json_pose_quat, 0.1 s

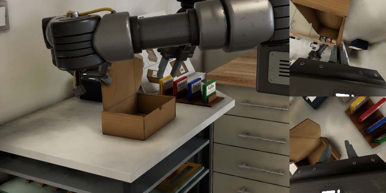R 536 -127 1041, 43 -8 -90, -39 -92 -11, 44. L 600 112 1065, 3 -82 -57, 100 7 -4, 7. Camera -226 1183 1403, 52 -81 -28, -84 -54 -3
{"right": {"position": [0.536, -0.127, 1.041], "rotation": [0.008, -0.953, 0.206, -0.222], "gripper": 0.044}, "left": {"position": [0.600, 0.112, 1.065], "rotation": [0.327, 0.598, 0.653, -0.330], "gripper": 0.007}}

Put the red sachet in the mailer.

{"right": {"position": [0.535, -0.163, 1.056], "rotation": [0.004, -0.925, 0.340, -0.169]}, "left": {"position": [0.600, 0.112, 1.063], "rotation": [0.325, 0.597, 0.655, -0.330], "gripper": 0.000}}
